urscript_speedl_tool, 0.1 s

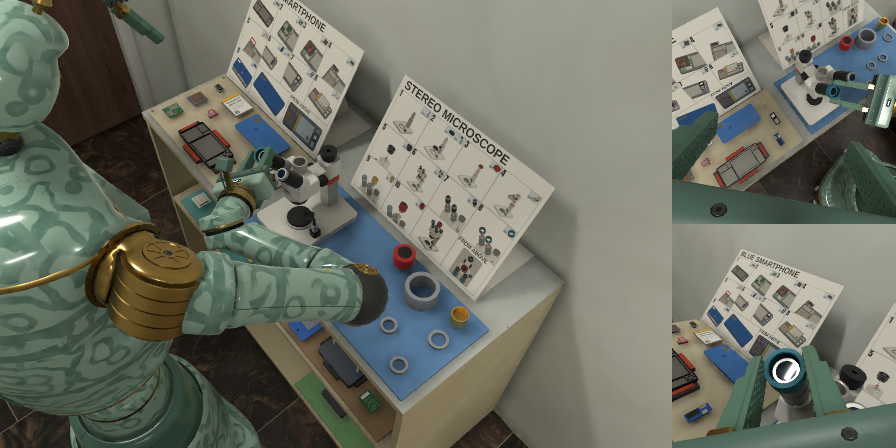R -151 891 849, 22 13 97, 89 -44 -14, 32. L -305 642 964, 61 79 4, -12 14 -98, 110. Base. Camera 1139, 0 80 61, 100 0 0

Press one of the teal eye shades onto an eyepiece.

speedl(in_tool([-0.020, -0.003, 0.017, 0.00, 0.00, 0.00]), a=5) # right
rq_move(204) # right
speedl(in_tool([0.000, 0.000, 0.000, 0.00, 0.00, 0.00]), a=5) # left
rq_move(0) # left
set_base([0.000, 0.000, 0.00])
